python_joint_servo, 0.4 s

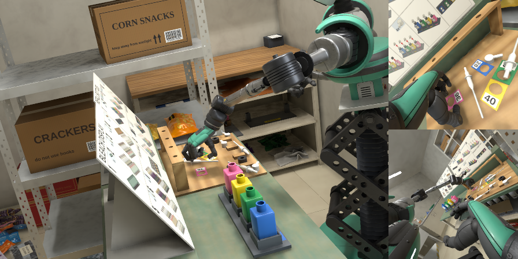R joints -27 12 -2 139 95 -79 15, 197 -5 183, -59 81 -1, 81 59 -1, 51, tips 15 14 124, 24 80 126, 6 80 125, -10 40 66, -21 39 60. L joints 103 67 -121 106 43 -55 86, 532 347 41, 1 1 -100, -91 -42 -2, 31, tips 16 -15 108, 16 -78 109, 6 -44 74, -10 -40 66, -21 -39 59. Torso joints 254. Base. Camera -63 1716 707, 38 -86 -34, -93 -34 -17
right.servo_j([-0.475, 0.210, -0.038, 2.430, 1.663, -1.381, 0.257])
right.gripper.move(0.051)
right.move_thumb(0.015, 0.014, 0.124)
right.move_index(0.024, 0.080, 0.126)
right.move_middle(0.006, 0.080, 0.125)
right.move_ring(-0.010, 0.040, 0.066)
right.move_little(-0.021, 0.039, 0.060)
left.servo_j([1.806, 1.170, -2.120, 1.855, 0.746, -0.966, 1.502])
left.gripper.move(0.031)
left.move_thumb(0.016, -0.015, 0.108)
left.move_index(0.016, -0.078, 0.109)
left.move_middle(0.006, -0.044, 0.074)
left.move_ring(-0.010, -0.040, 0.066)
left.move_little(-0.021, -0.039, 0.059)
torso.move(0.254)
base.move(0.000, 0.000, 0.000)

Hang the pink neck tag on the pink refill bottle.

right.servo_j([-0.475, 0.210, -0.038, 2.433, 1.663, -1.381, 0.258])
right.move_thumb(0.015, 0.013, 0.124)
right.move_middle(0.006, 0.079, 0.125)
left.servo_j([1.835, 1.179, -2.163, 1.821, 0.782, -0.943, 1.491])
left.gripper.move(0.029)
left.move_thumb(0.016, -0.016, 0.107)
left.move_index(0.016, -0.078, 0.107)
left.move_little(-0.021, -0.039, 0.060)
